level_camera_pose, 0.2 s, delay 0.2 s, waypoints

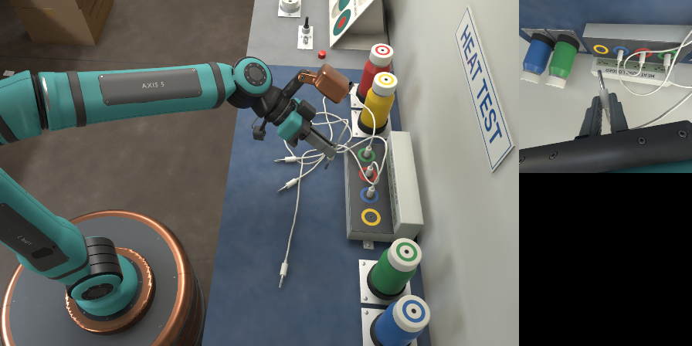R 141 705 535, 78 53 -34, 14 39 91, 12. Camera 906, -1 83 56, 100 1 0
R535676384578553466514539591012

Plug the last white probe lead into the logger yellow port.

R558684365589537473527504596000
